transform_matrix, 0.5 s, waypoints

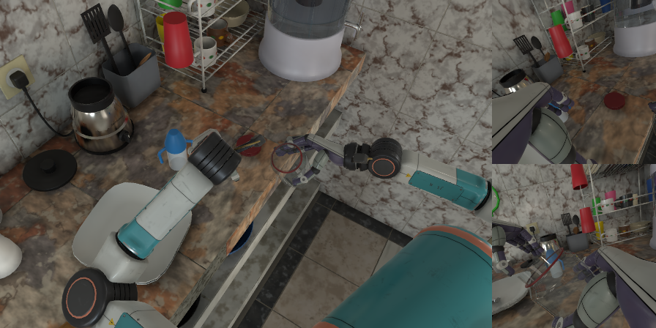R 557 -10 126, -11 83 -55, 94 26 22, 75, tips 15 3 123, 21 96 121, 4 90 123, -12 92 120, -29 89 104. L 572 145 166, 14 -30 -94, -95 -30 -4, 89, tips 15 5 122, 21 -99 121, 4 -100 123, -12 -100 120, -27 -96 101. Camera 3 248 886, 60 -16 -79, -22 -97 4
right matrix: -0.324 0.940 -0.107 0.557 0.490 0.263 0.831 -0.010 0.809 0.217 -0.546 0.126; gripper: 0.075; thumb: 0.015 0.003 0.123; index: 0.021 0.096 0.121; middle: 0.004 0.090 0.123; ring: -0.012 0.092 0.120; little: -0.029 0.089 0.104
left matrix: 0.268 -0.954 0.135 0.572 -0.906 -0.297 -0.303 0.145 0.329 -0.041 -0.943 0.166; gripper: 0.089; thumb: 0.015 0.005 0.122; index: 0.021 -0.099 0.121; middle: 0.004 -0.100 0.123; ring: -0.012 -0.100 0.120; little: -0.027 -0.096 0.101

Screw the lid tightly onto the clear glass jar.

right matrix: -0.059 0.969 -0.241 0.502 0.190 0.247 0.950 -0.069 0.980 0.010 -0.199 0.097; gripper: 0.059; thumb: 0.016 0.053 0.107; index: 0.021 0.077 0.124; middle: 0.005 0.074 0.121; ring: -0.012 0.084 0.121; little: -0.028 0.089 0.104
left matrix: -0.042 -0.999 0.034 0.679 -0.992 0.037 -0.120 0.076 0.119 -0.039 -0.992 0.111; middle: 0.004 -0.099 0.123
